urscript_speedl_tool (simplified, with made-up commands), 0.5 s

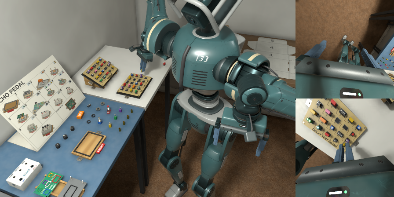R -70 882 1321, -18 98 -8, -51 -3 86, 8. L 236 611 493, 0 100 -1, -93 0 37, 110. Base. Camera 1817, -3 65 76, 100 4 0

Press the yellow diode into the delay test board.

right: speedl(in_tool([-0.010, 0.002, 0.015, 0.31, 0.00, -1.42]), a=5)
right: rq_move(255)
left: speedl(in_tool([0.000, 0.000, 0.000, 0.00, 0.00, 0.00]), a=5)
left: rq_move(0)
set_base([0.000, 0.000, 0.000])
